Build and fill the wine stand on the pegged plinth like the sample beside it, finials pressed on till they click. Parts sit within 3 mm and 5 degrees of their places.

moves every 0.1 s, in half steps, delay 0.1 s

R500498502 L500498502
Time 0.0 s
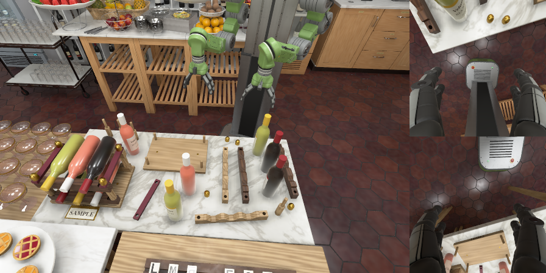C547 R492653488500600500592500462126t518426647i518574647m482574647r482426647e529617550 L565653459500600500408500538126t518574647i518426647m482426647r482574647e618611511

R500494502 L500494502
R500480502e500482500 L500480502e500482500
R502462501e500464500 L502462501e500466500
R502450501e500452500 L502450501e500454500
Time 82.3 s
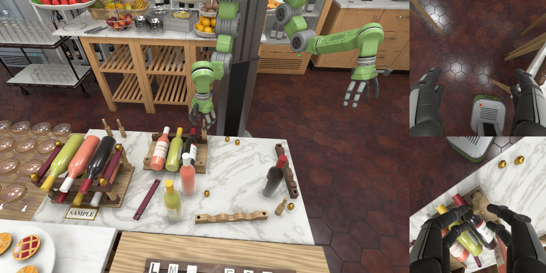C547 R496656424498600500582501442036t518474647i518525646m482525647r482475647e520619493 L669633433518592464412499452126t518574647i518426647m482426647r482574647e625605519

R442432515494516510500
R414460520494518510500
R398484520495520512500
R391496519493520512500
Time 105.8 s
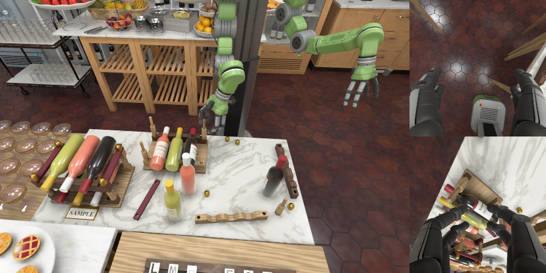C547 R506651411468594492560513421035t519474647i518525647m482526646r482475647e523622489 L669633433518592464412499452126t518574647i518426647m482426647r482574647e625605519

R608524470509464487500
R606528469509464487500
R604532470507464488500
R604536471507464488500
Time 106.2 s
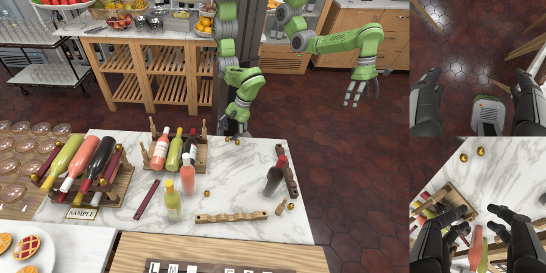C547 R528657405478597491578513439035t519474647i518525647m482526646r482475647e527621483 L669633433518592464412499452126t518574647i518426647m482426647r482574647e625605519

R604538471508464490500
R602538472508466490500
R604540470507466488500
R604540470507468488500
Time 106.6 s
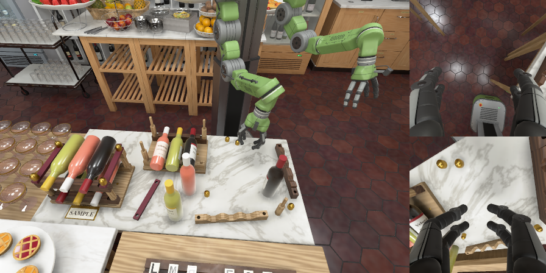C547 R550665399486599493591510461035t519474647i518525647m482526646r482475647e532620475 L669633433518592464412499452126t518574647i518426647m482426647r482574647e625605519

R604540470507468488500
R604538471506470490500
R602538472506472490500
R602538470506472490500
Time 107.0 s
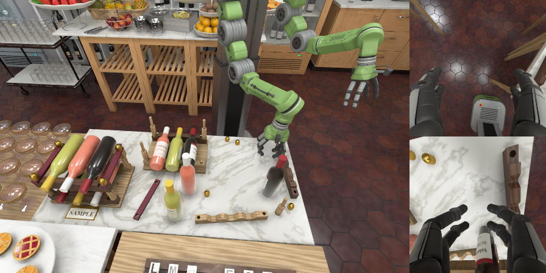C547 R571673393493600497598506482035t519474647i518525647m482526646r482475647e540616466 L669633433519592464412499452126t518574647i518426647m482426647r482574647e625605519

R588534473504476491500
R573526479502482491500
R552520487500488494500
R537512491501492496500
